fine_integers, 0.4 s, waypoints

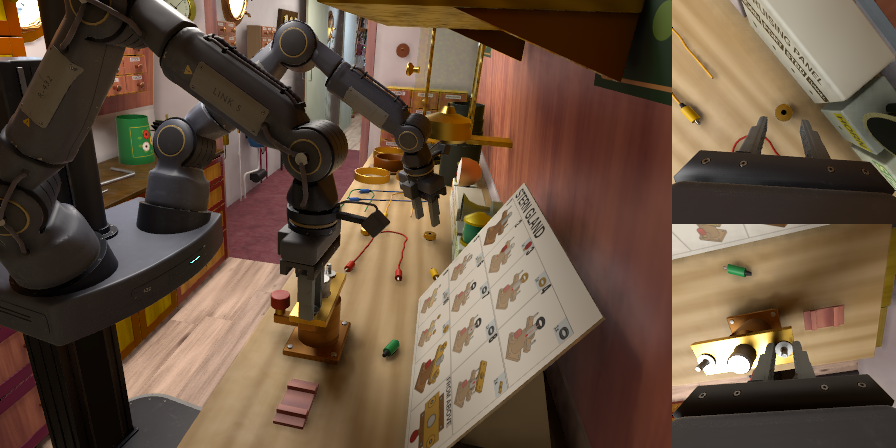R 533 -130 103, -1 0 -100, 6 -100 0, 23. L 605 401 64, 20 27 -94, 81 -59 0, 45. Base. Camera 750 -629 453, -32 87 -38, 93 36 4
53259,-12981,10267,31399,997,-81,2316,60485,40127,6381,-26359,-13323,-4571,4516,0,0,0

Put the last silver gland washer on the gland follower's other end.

53272,-13017,10281,31400,996,-74,3816,60509,40135,6363,-26358,-13323,-4568,4516,21,0,2
